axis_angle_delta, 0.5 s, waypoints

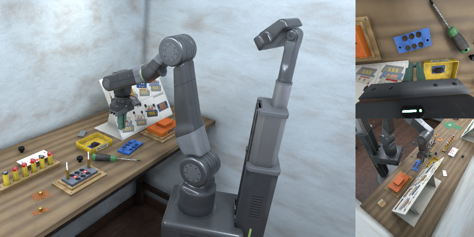R 447 -240 913, 1 0 -100, 41 91 0, 8. Base. Camera 15 1059 1587, 12 -90 -41, -98 -17 8

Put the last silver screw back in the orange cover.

position: -11.4 -10.9 0.1; rotation: -0.49 0.87 -0.08 0.3; gripper: 0.0
base: 0.0 0.0 0.0
